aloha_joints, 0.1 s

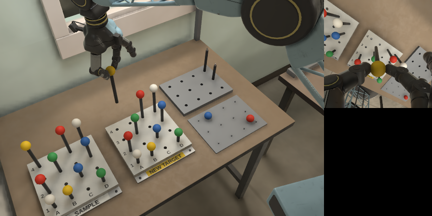R joints -49 42 -6 65 1 72 85, 648 571 1135, 4 -4 -100, 75 -65 6, 24, tips 0 -25 175, 30 95 176, 0 23 177, -30 96 176. Torso joints 530. Base. Camera -72 576 1762, 63 -15 -76, -25 -97 -2
[-0.848, 0.740, -0.106, 1.141, 0.012, 1.263, 1.480, 0.16, 0.000, -0.025, 0.175, 0.030, 0.095, 0.176, 0.000, 0.023, 0.177, -0.030, 0.096, 0.176, 0.530, 0.000, 0.000, 0.000]

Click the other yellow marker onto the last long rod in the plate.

[-0.863, 0.778, -0.093, 1.168, 0.012, 1.196, 1.472, 0.06, 0.000, -0.004, 0.167, 0.030, 0.094, 0.176, 0.000, -0.009, 0.163, -0.030, 0.096, 0.176, 0.530, 0.000, 0.000, 0.000]
